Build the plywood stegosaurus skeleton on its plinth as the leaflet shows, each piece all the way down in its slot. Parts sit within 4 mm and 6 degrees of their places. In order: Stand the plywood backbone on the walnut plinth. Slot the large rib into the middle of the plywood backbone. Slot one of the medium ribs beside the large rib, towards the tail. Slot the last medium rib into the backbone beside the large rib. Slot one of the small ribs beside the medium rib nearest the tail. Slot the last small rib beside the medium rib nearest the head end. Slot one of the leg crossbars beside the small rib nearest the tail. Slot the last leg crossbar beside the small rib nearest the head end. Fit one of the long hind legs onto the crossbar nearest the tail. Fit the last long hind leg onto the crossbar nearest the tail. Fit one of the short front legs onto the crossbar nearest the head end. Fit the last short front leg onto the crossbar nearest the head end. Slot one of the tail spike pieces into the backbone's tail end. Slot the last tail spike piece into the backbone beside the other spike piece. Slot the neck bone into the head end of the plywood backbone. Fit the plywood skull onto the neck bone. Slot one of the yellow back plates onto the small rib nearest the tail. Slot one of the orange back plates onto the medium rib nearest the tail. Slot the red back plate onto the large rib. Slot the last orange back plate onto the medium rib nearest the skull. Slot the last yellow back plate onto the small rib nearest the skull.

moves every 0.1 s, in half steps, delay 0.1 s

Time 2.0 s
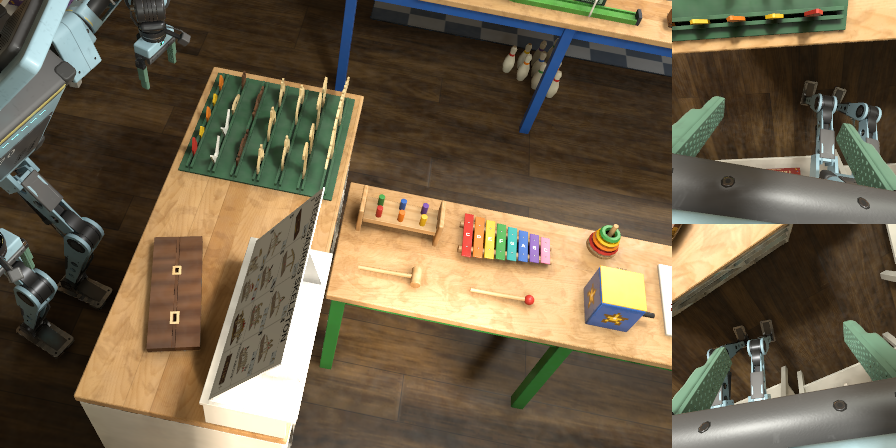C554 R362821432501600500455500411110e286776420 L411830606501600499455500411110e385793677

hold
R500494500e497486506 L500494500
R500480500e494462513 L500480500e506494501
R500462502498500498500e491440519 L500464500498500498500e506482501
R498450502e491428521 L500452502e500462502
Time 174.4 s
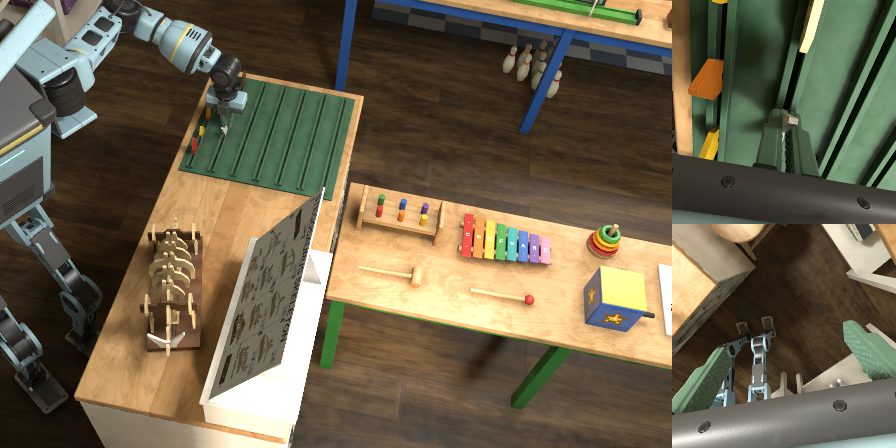C554 R346799370501600499436500423110e270742385 L455883613500600500599500483005e385800628

L500466498
L498460488500502500500
L497462469500506500500
L495462441500512500500e502494500
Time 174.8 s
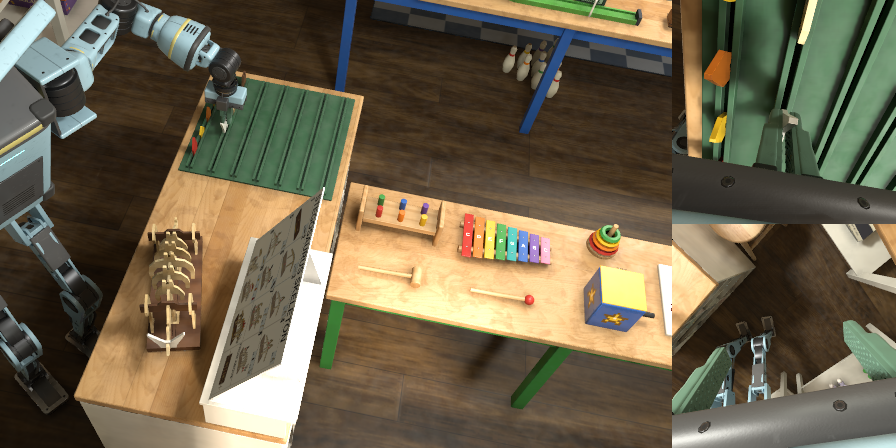C554 R346799370501600499436500423110e270742385 L454875610500600500598500481005e383798628

L495460414500518500500e512496498
L495462402500520500500e525498494
L492464397500520502500e536494491
L492464397500520502500e540496490
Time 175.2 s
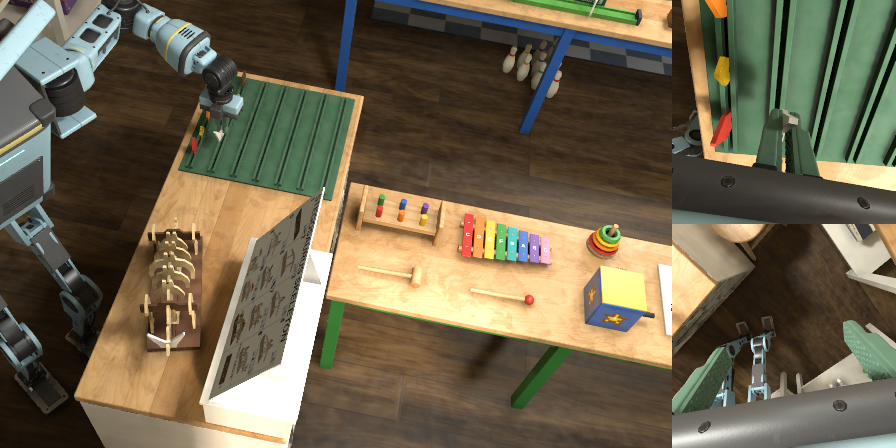C554 R346799370500600500436500423110e270742385 L453867590500600500595500467005e388797627

L494464398500522500500e549498485
L494468396500522500500e555498482
L494464396498520500500e563496475
L492466397498520502500e567496470
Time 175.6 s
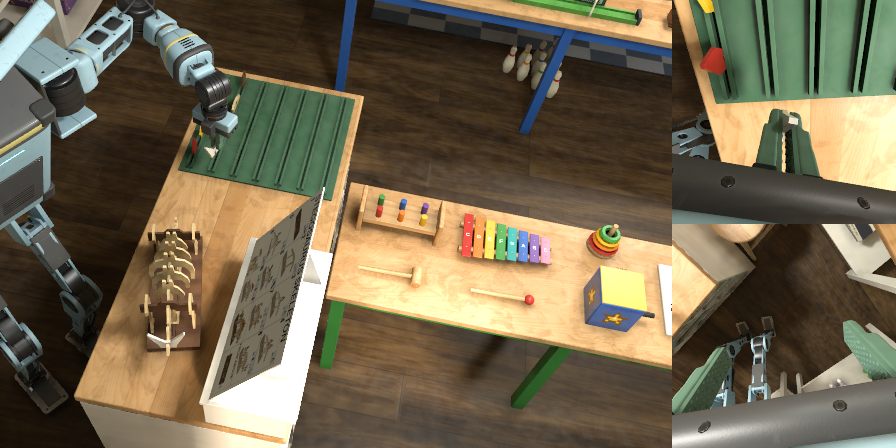C554 R346799370501600499436500423110e270742385 L452859567500600500588500453005e400796623

L494466398500522500500
L494466398500522500500
L494466398500520500500
L494466398500520500500
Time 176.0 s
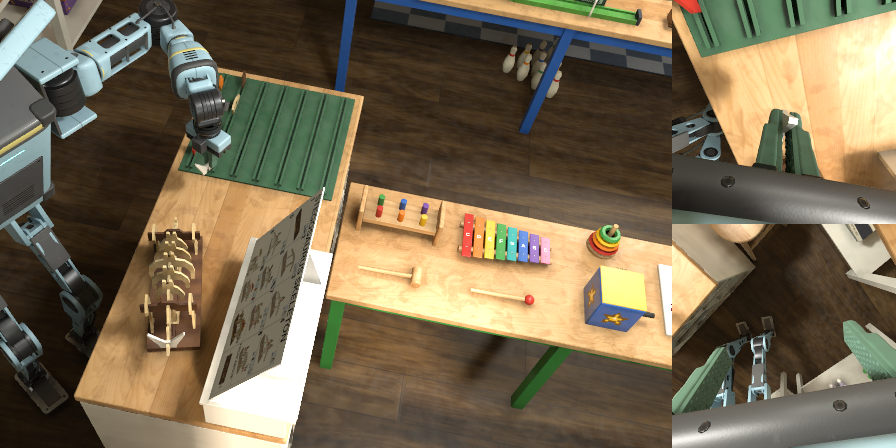C554 R346799370501600499436500423110e270742385 L450851544500600501579500439005e417794613

L494466396498520502500
L494466398498520502500
L494466398500522500500
L494466398500522500500e565474411
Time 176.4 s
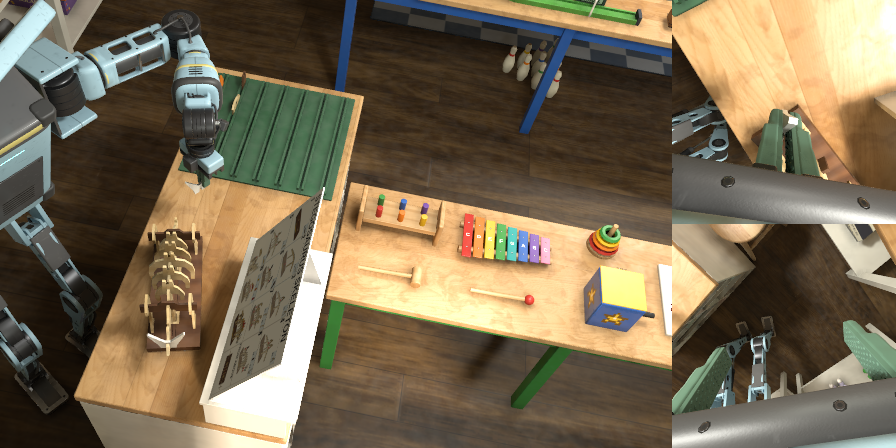C554 R346799370501600499436500423110e270742385 L449844521500600500568500427005e434791596

L492466396500520500500e557468408
L494466396498520500500
L494468398500522500500
L494470398500522500500
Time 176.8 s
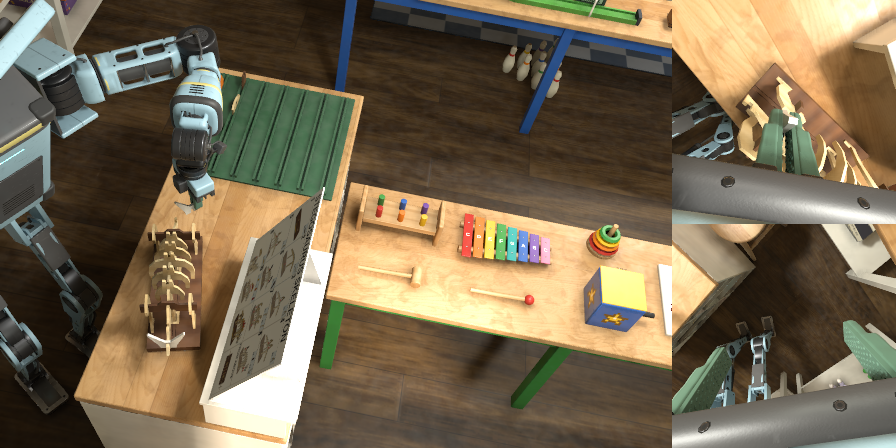C554 R346799370501600499436500423110e270741385 L447836499499600501556501417005e445785575

L492472396498522500500
L493476394498522500500e518478398
L494478394500522500500e511478394
L494484394500522498500e503482391
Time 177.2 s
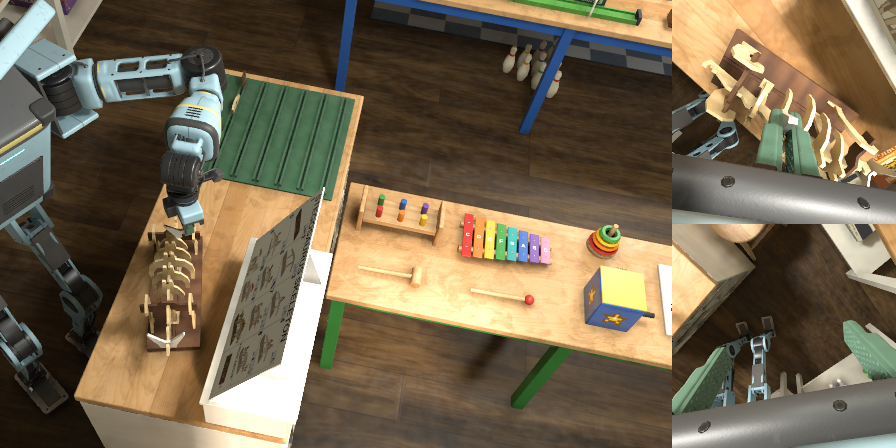C554 R346799370500600499436500423110e270741385 L446831475499600501541501409005e449780551

L493490392498522498500
L493500392498522500500
L493506392498522500500
L494518394498522500500
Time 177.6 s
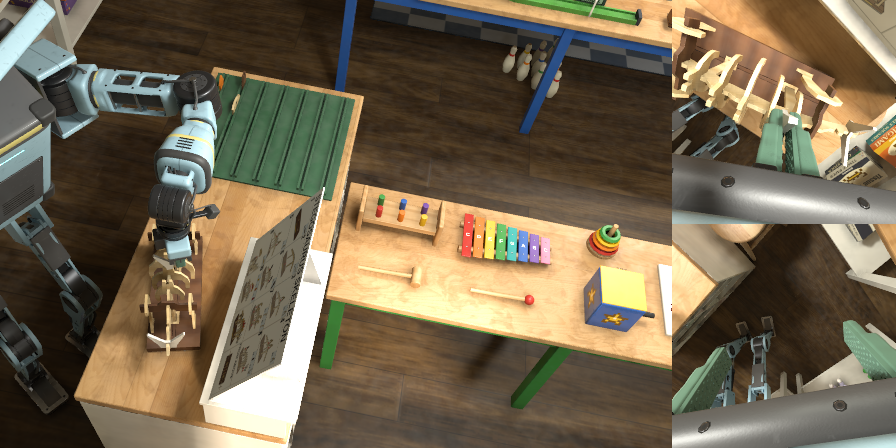C554 R346799370501600499436500423110e270741385 L444830451499600500525501403005e447779528

L494528400500520500500
L495534416500516498500
L496536435498514498500e475516441
L500538462e485514465
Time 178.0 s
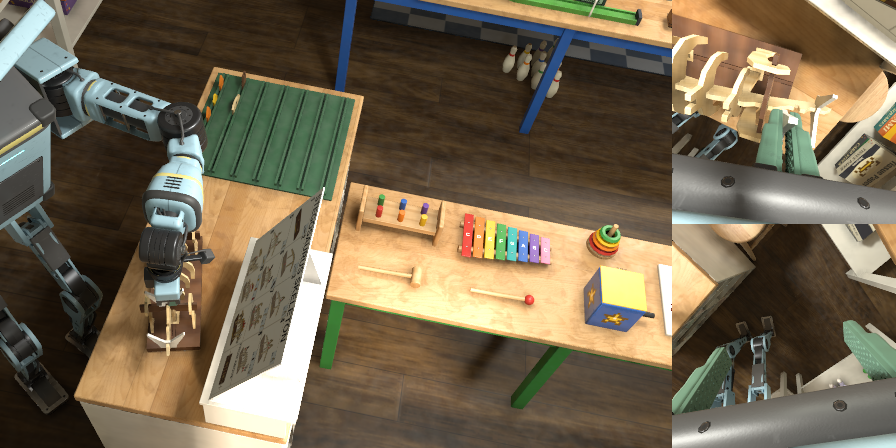C554 R346799370501600499436500423110e270742385 L442836432500600501512501401005e441783509

L501540484498504500500
L501536496
L502530500
L502520500
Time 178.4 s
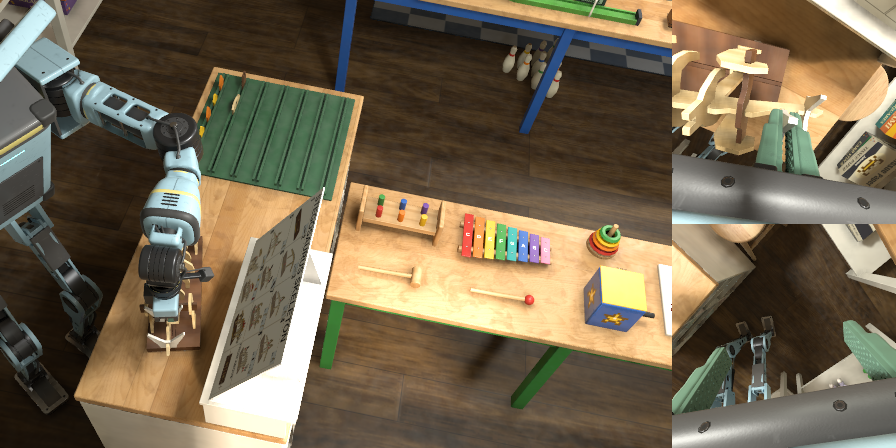C554 R346799370501600499436500423110e270742385 L442844430500600500510500401005e441787507

hold
hold
hold
L500504502
L498510502
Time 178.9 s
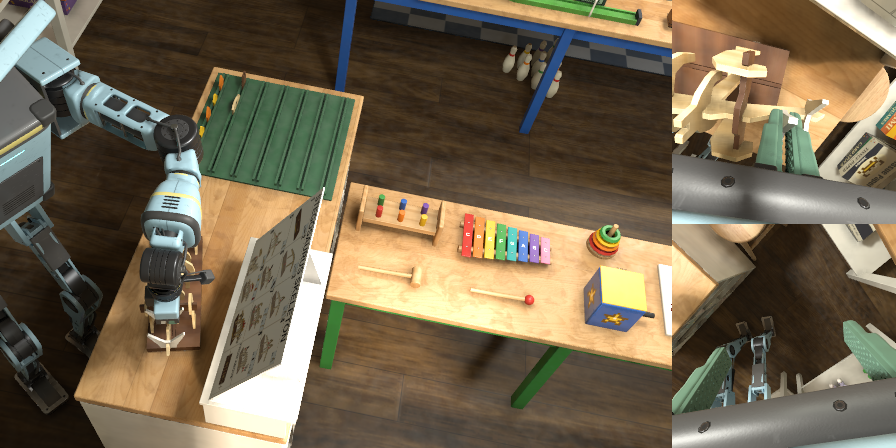C554 R346799370501600499436500423110e270742385 L443845430500600500510500401005e441788507

L498516500
L500520500
L500522500
L500522500
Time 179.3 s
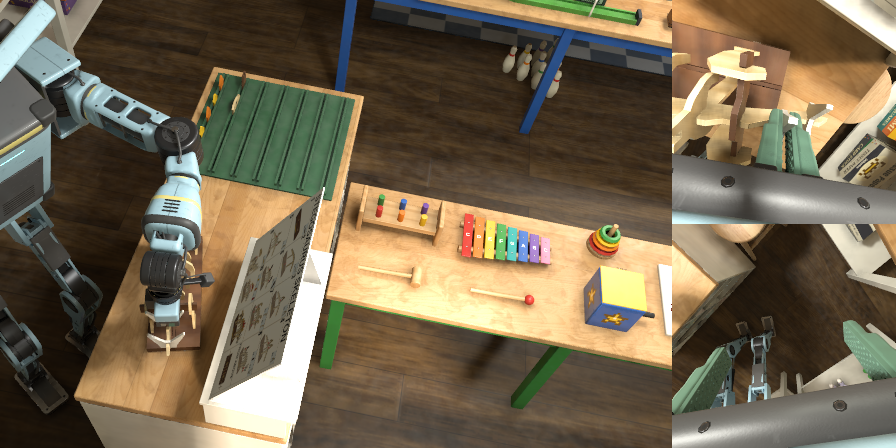C554 R346799370501600499436500423110e270742385 L442850430500600500510500401005e441790507

L500522500
L500522500
hold
L500504500
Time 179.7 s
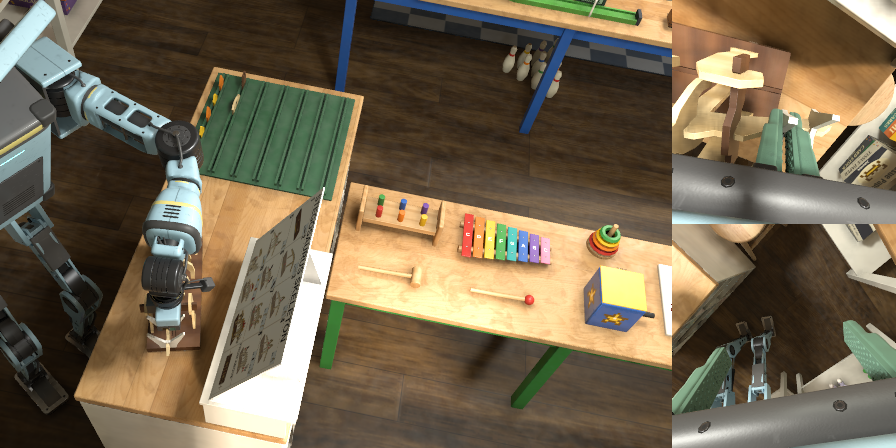C554 R346799370501600499436500423110e270742385 L442854430500600500510500401005e441792507

hold
hold
L500500500500500500517
hold
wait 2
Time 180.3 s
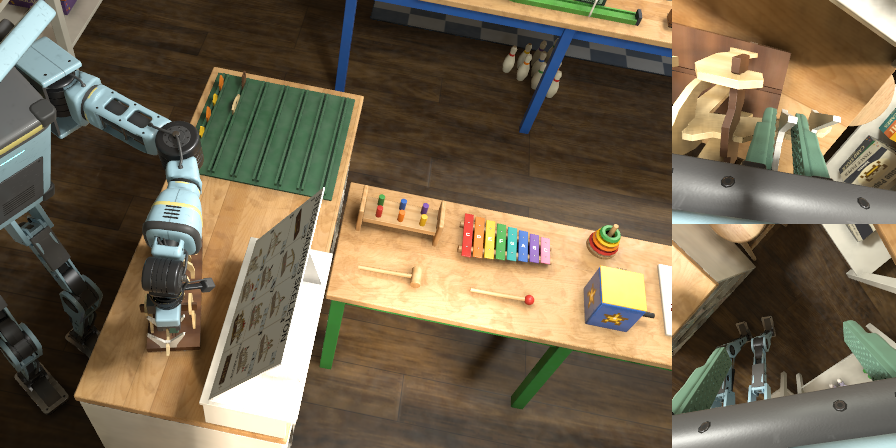C554 R346799370501600499436500423110e270742385 L442854430500600500510500401022e441792507

L500490500
L500472500
L500452500e498470498
L500438500e498462500
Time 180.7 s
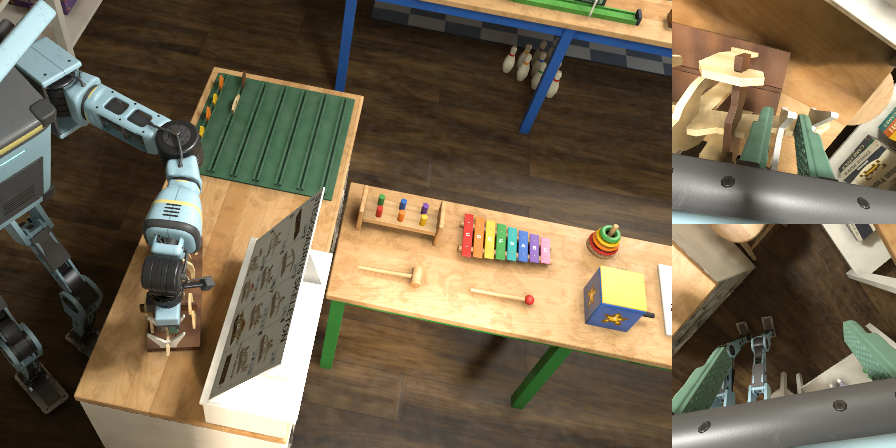C554 R346799370501600499436500423110e270742385 L442850430500600500510500401022e441789507

L501436504500498500500
L501448518
L505458543500494500500
L509468574500488500500
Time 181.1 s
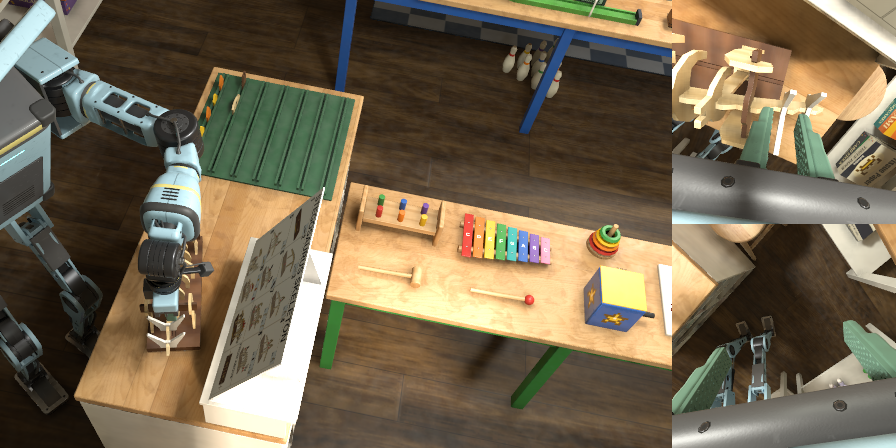C554 R346799370501600499436500423110e270742385 L443837433500600500512500401022e443783512

L509480597500484500500
L509488609502482500500e528488604
L511498611502482502500e522492607
L509502611502482502500
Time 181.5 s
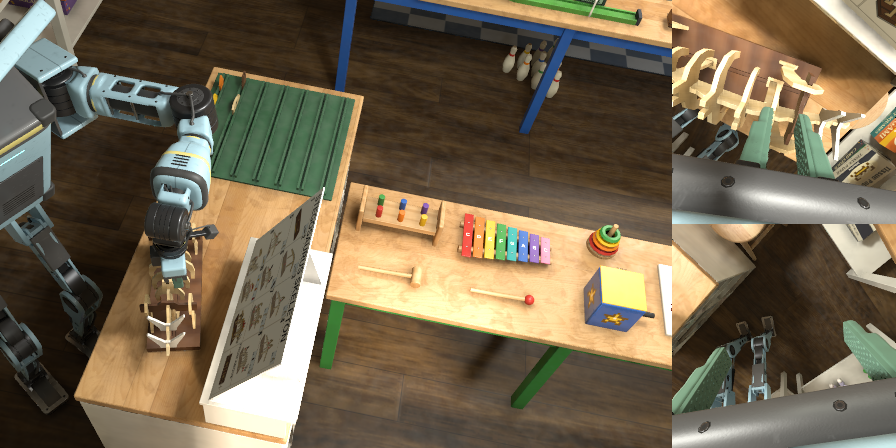C554 R346799370501600499436500423110e270741385 L445833454500600500524500403022e449781534

L509508611502482500500
L509510609500482500500
L509514609500482502500
L509516611502482502500
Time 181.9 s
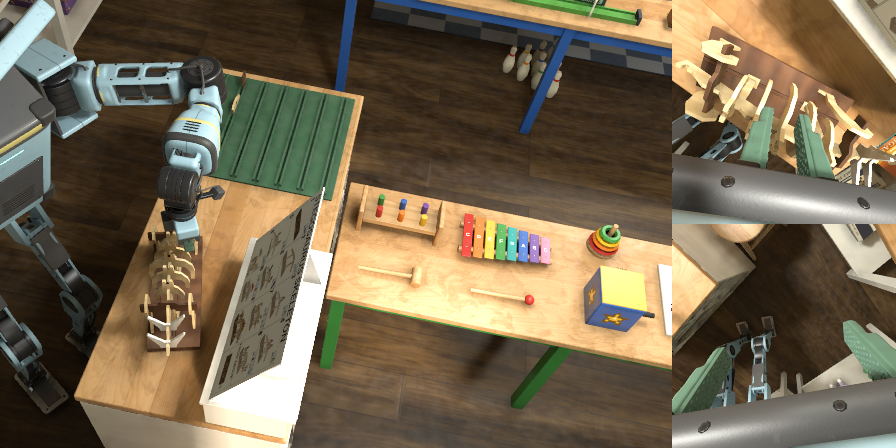C554 R346799370501600500436500423110e270741385 L447835478500600499537499407022e449783558

L509516609502482500500
L509518607502482500500e469510604
L509518609500482500500
L509516609500484500500
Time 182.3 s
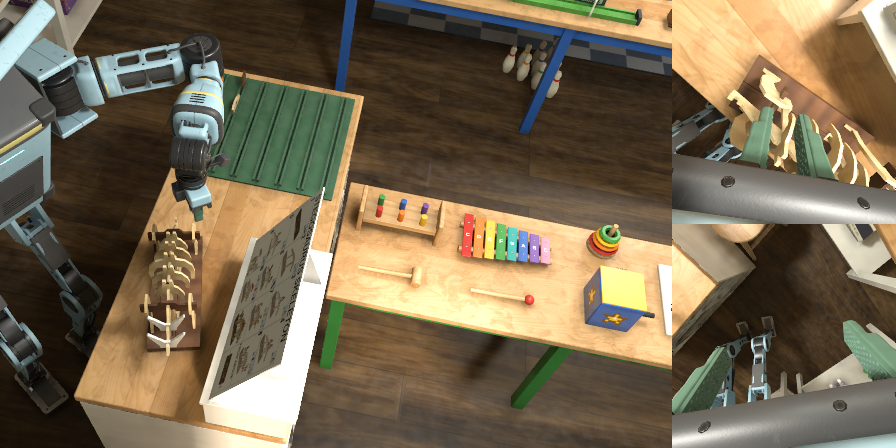C554 R346799370501600500436500423110e270742385 L449839502500600500549500413022e442787582

L509516609502484500500
L509518607502482502500
L509518607500482500500
L509518607500482500500
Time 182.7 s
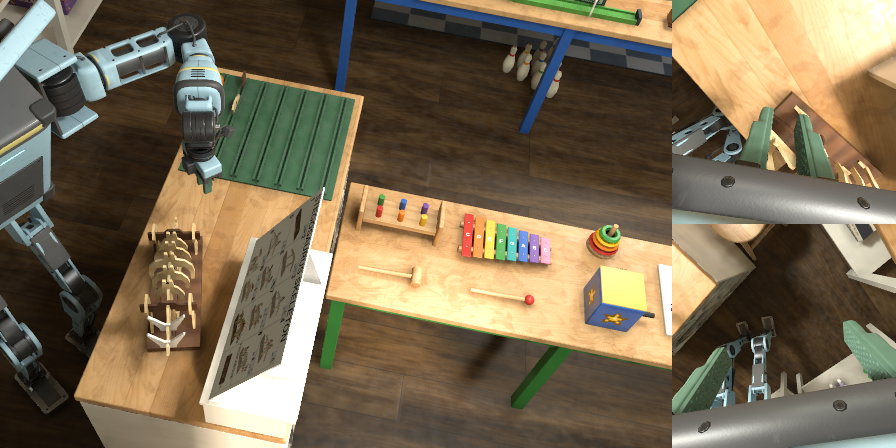C554 R346799370501600499436500423110e270742385 L451842526500600500560500420022e429791603

L509518607502482500500
L511516607502482500500
L509516607502484500500e422518557
L509518609500484500500e422522546
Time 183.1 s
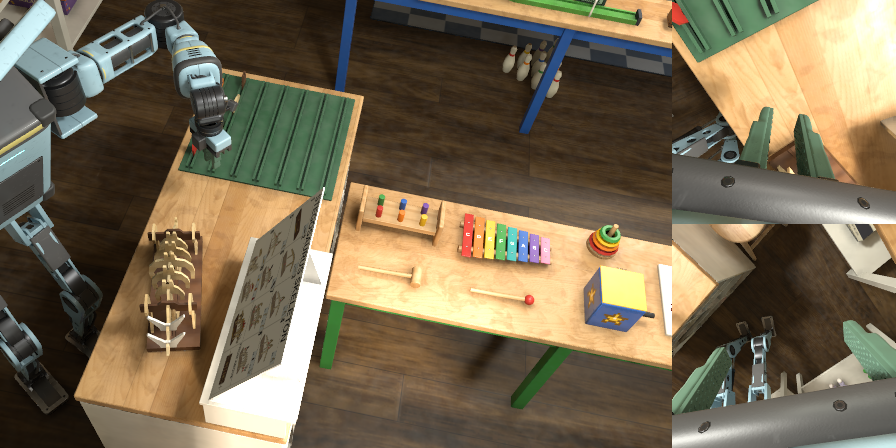C554 R346799370501600499436500423110e270742385 L453846550500600500570500429022e411795617

L511518607500482500500
L509518607502482500500
L509518607502482500500
L511518607500482500500e438510523
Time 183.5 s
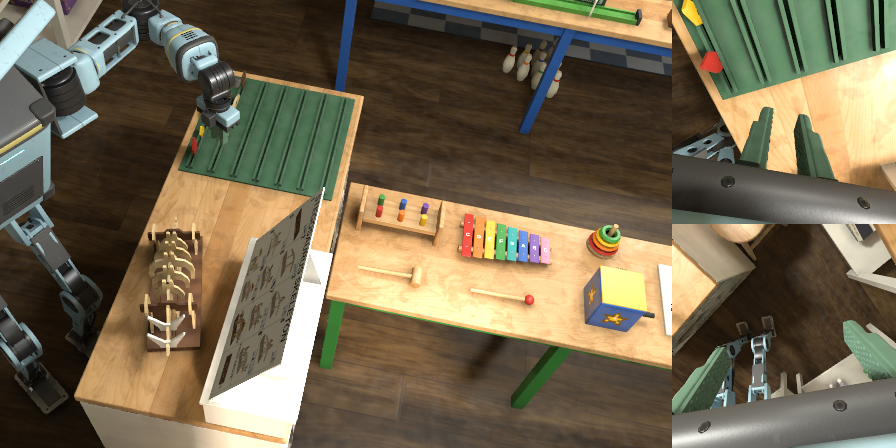C554 R346799370501600499436500423110e270742385 L455850574499600500579500439022e396797625

L511516609500482500500e445512518
L509516609502482500500e458506512
L509518607502484500500e466500509
L509520607502484500500e473504506
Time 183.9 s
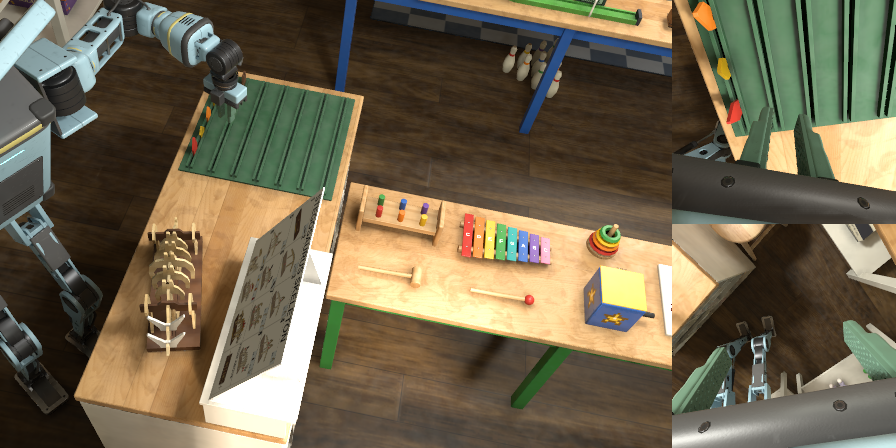C554 R346799370501600499436500423110e270741385 L457854598499600500587500450022e386799628

L511518607502482498500e477504504
L511518607500482498500e488504502
L509516609500482500500e494500501
L511516609502482500500e504500499
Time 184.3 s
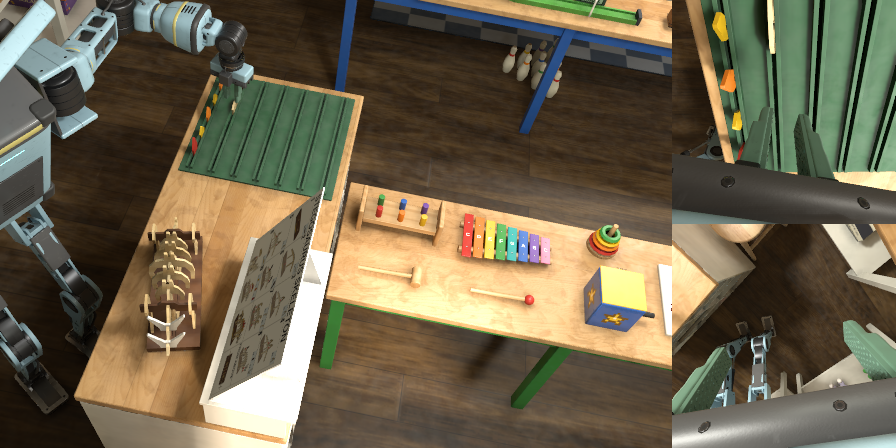C554 R346799370501600499436500423110e270742385 L459858622500600499593500462022e383799628

L511516607502482500500e515502496
L511518607502484500500e523504494
L512518603502484498500e534508491
L511516595502484498500e538506488
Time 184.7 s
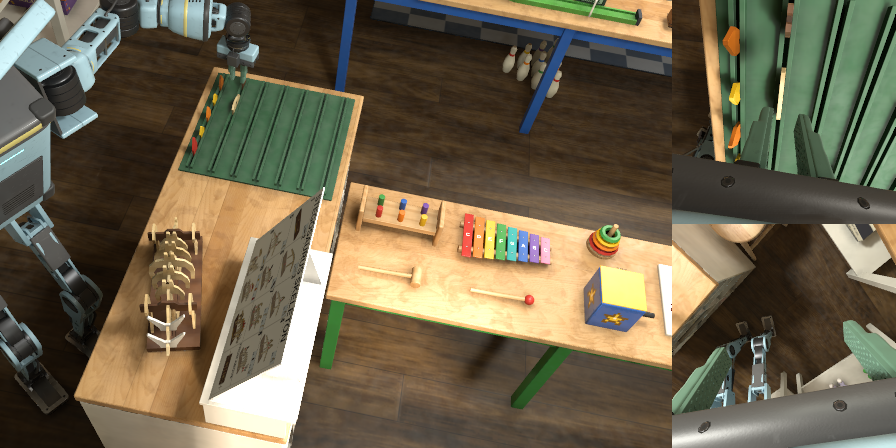C554 R346799370501600499436500423110e270741385 L461862645499600499597500475022e388800627

Re500500500 L508518578502488500500e543504486
L510518554502492498500
L507524532502494498500
L504528513
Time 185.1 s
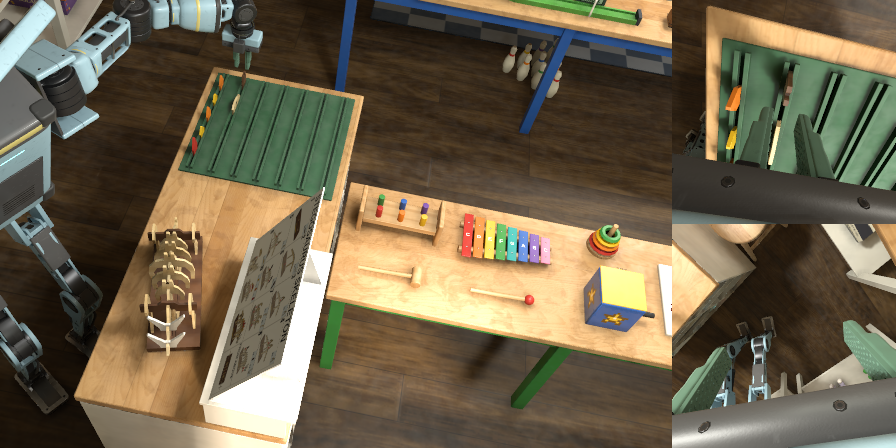C554 R346799370501600499436500423110e270741385 L462867661500600500599500483022e396802624

L504520501
L500510498
hold
hold
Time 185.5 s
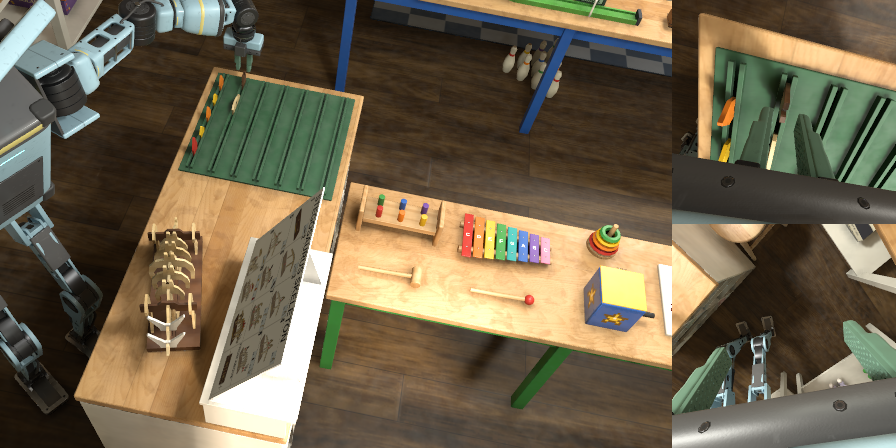C554 R346799370501600499436500423110e270741385 L463870661500600500599500484022e397802624

hold
L502510498498500500500
L505520497496500497500
L502526498
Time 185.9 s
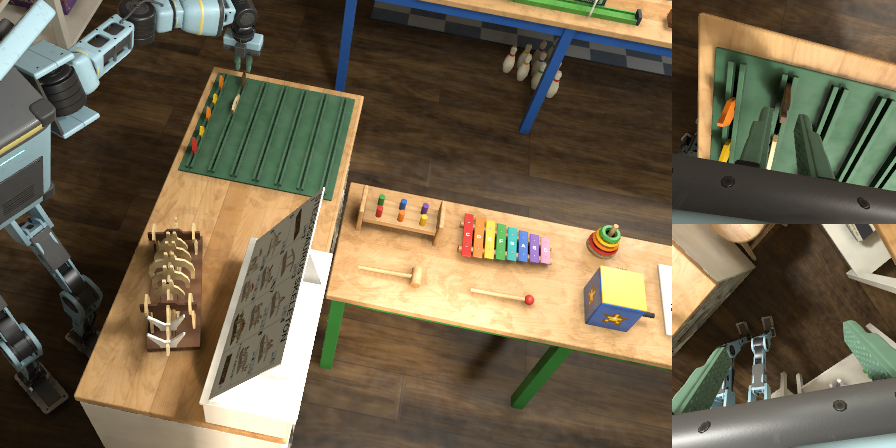C554 R346799370501600499436500423110e270742385 L463872661500600499599500484022e397803623

L500530500
L500526500
L500518500
L500510500
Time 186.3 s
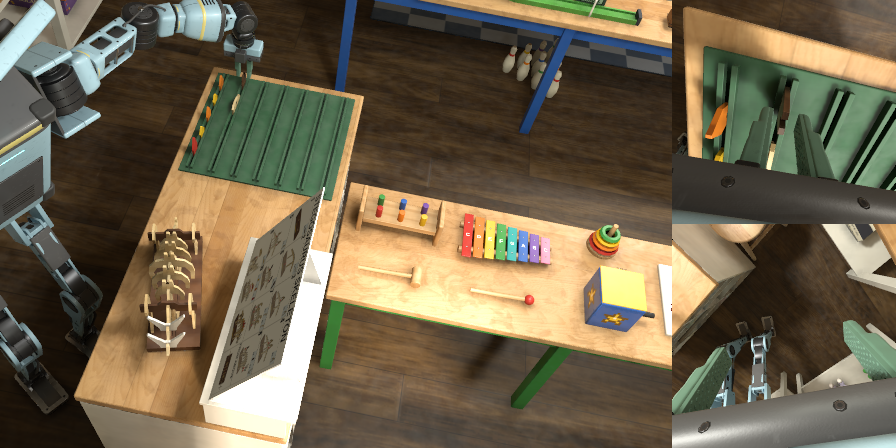C554 R346799370501600499436500423110e270742385 L463878661501600499599499484022e398805623

hold
hold
L500500500500502500478
hold
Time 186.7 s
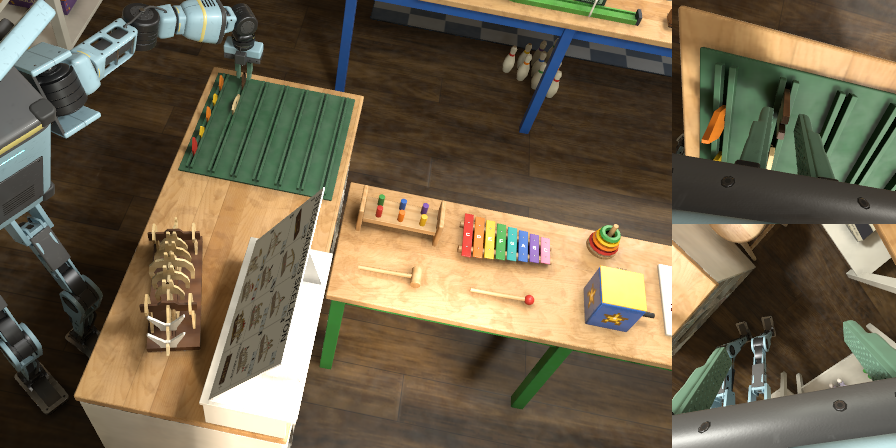C554 R346799370501600499436500423110e270741385 L463878661501600499599499483020e399806623

hold
hold
hold
hold
L500484500
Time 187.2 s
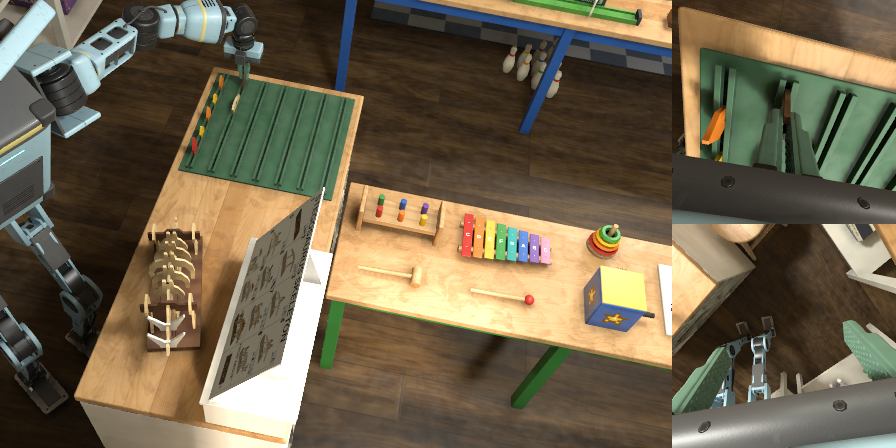C554 R346799370501600499436500423110e270741385 L463878661501600499599499483005e399806623

L500468498
L498462486500502500500
L494464471500506500500
L487468443500514500500
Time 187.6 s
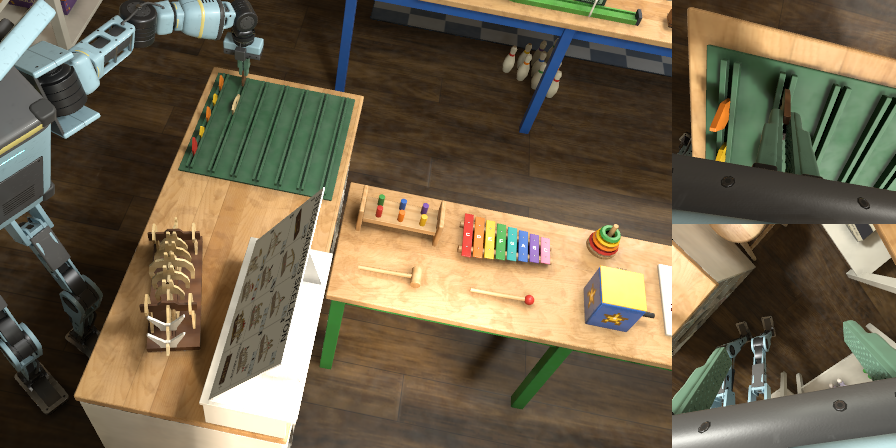C554 R346799370501600499436500423110e270741385 L463872659501600499598499482005e394803625

L482470420500520502500
L479472404498522502500e447494514
L478476397498524500500e454498511
L478480395498526500500e460496508
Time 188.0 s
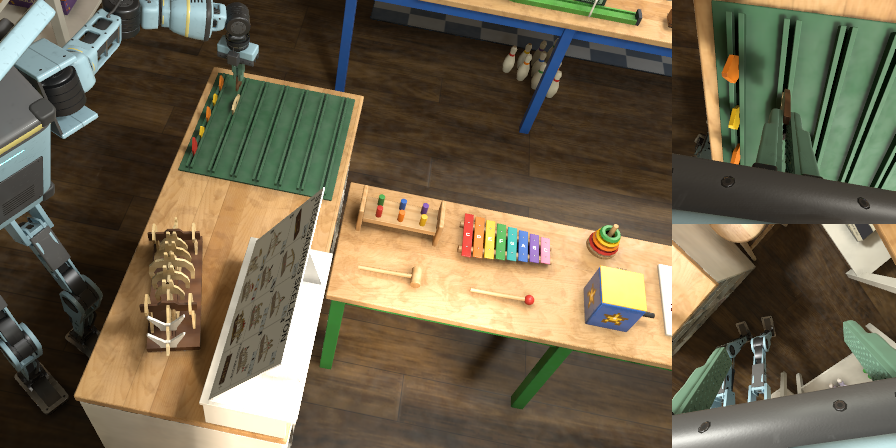C554 R346799370501600499436500423110e270741385 L459865641501600499594499467005e382800628

L478484393498526502500e475496504
L478484393498524502500e481496503
L476484393498526502500e494496501
L478484395498526502500e500496500
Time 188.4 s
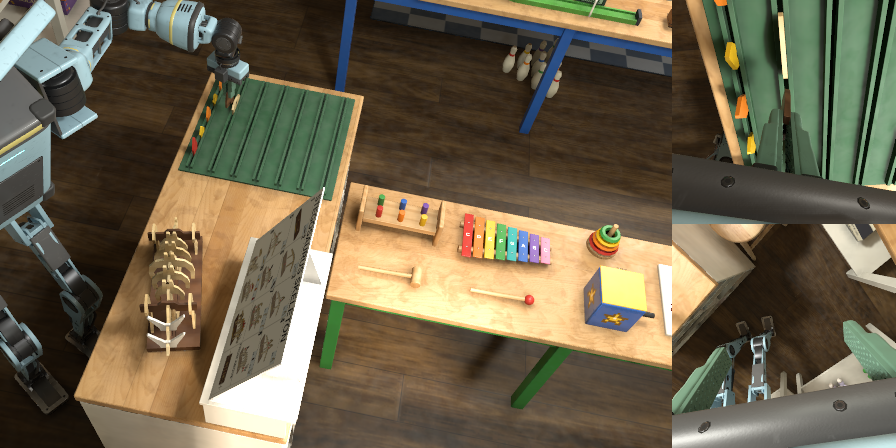C554 R346799370501600499436500423110e270741385 L454861618501600500586499450005e378799629

L478486395500526502500e508498499
L478484393498526502500e519498497
L478484393498526502500e523498498
L476486395500524500500e533500493
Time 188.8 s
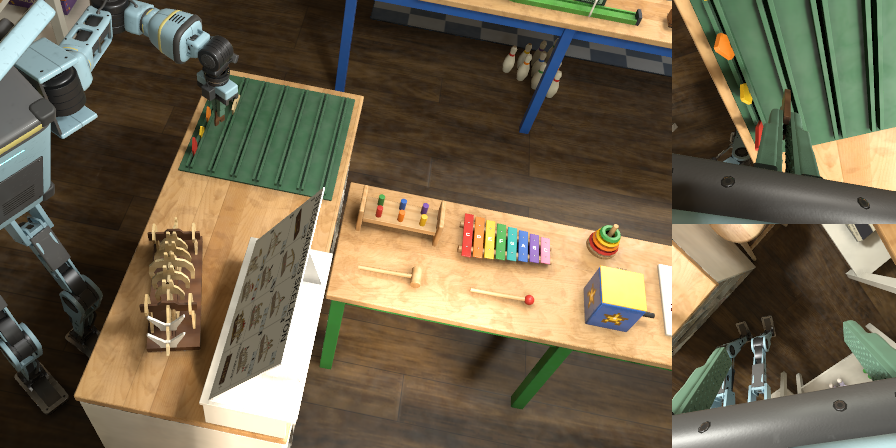C554 R346799370501600499436500423110e270742385 L449857595500600499575500433005e381799628

L478484395500524500500e542496492
L478484395498526502500e553494488
L478484395498526502500e559494485
L478486395500526500500e573494475
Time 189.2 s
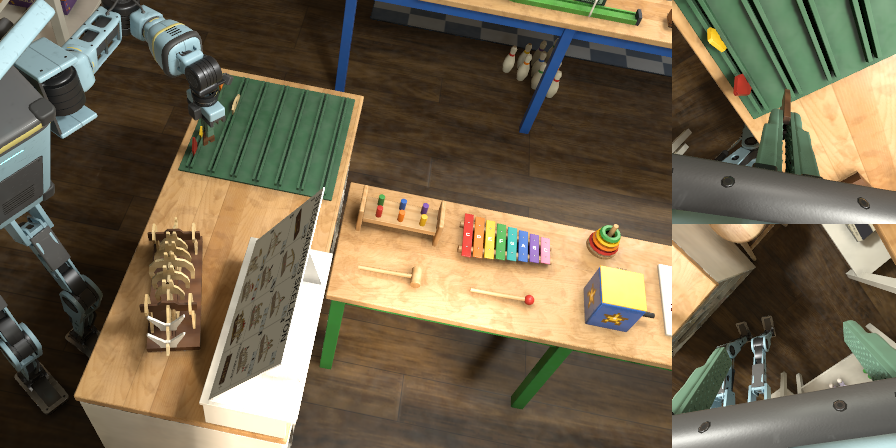C554 R346799370501600499436500423110e270741385 L444854572500600500560500420005e392798626

L478484395500526500500e580490470
L478484395498526502500e585490461
L478484395498524502500e591488452
L478484395500524500500e595486440
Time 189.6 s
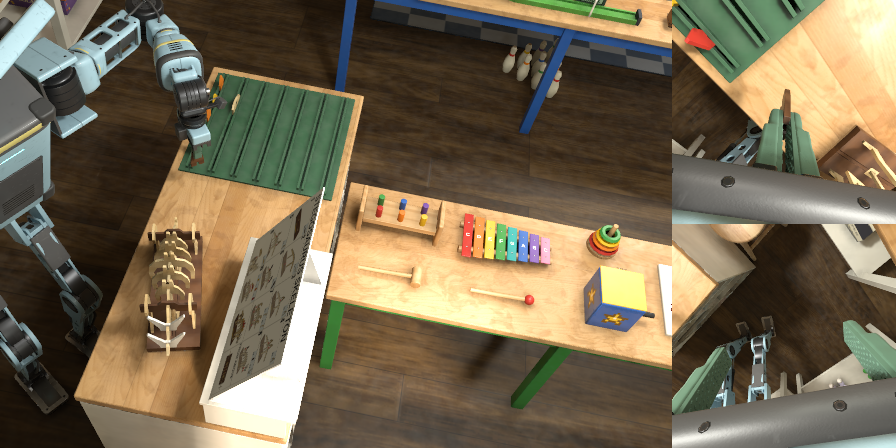C554 R346799370501600499436500423110e270742385 L440850549499600500544500410005e411795617

L478484395500526500500
L478486397500526500500
L480484398498526500500
L480484406498524500500
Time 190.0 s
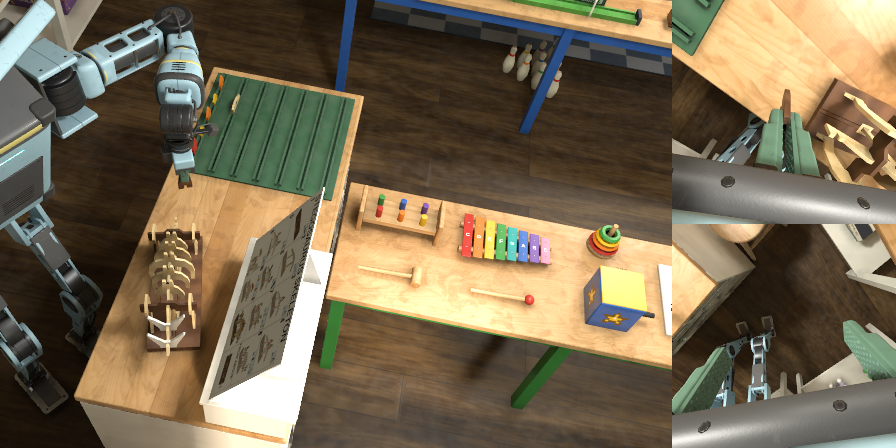C554 R346799370501600499436500423110e270741385 L435847526500600500525500403005e431791600

L481488416500520502500
L488496435500514500500
L491506456500510500500
L495516479498506500500e511496480
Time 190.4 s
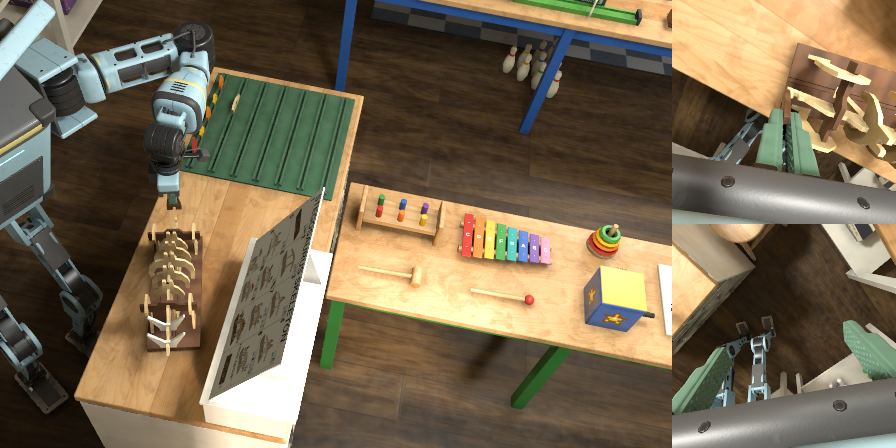C554 R346799370501600499436500423110e270741385 L431845509500600501512501401005e441789584

L499524496
L500516500
hold
hold
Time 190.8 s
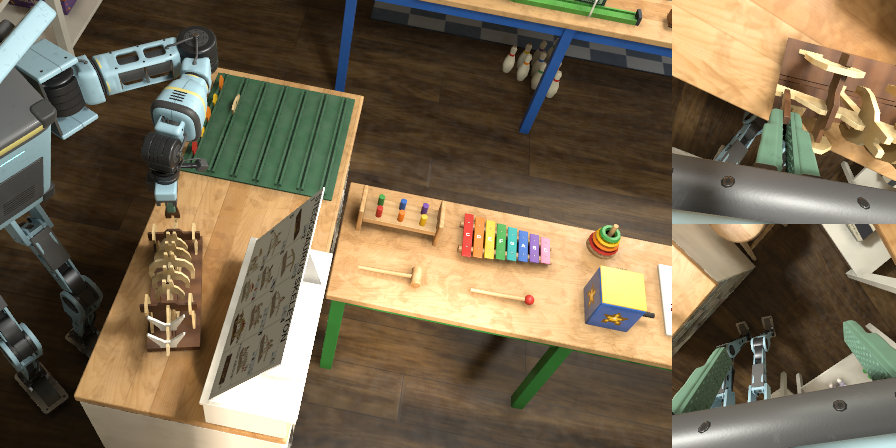C554 R346799370501600499436500423110e270742385 L431849507500600500510500401005e442789583

L506506501
L510512504
L508516503
L502518500
